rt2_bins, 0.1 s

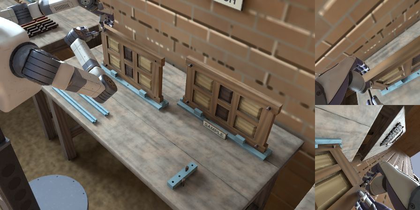R 642 87 266, 98 -16 -14, 9 90 -43, 4, tips 14 36 124, 24 53 125, 6 57 125, -10 43 56, -22 42 51. L 702 53 284, -3 -1 -100, -97 23 3, 21, tips 15 -27 124, 21 -64 126, 5 -64 126, -12 -64 122, -28 -62 109. Base. Camera -447 -1008 1098, 63 40 -66, 55 -84 1

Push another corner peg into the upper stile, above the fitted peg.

0 129 127 128 128 128 124 255 128 128 128 128 128 128 128 128 128 128 128 128 128 128 128 128 128 128 128 128 128 239 128 128 128 128 128 128 128 128 128 128 128 128 128 129 128 128 128 128
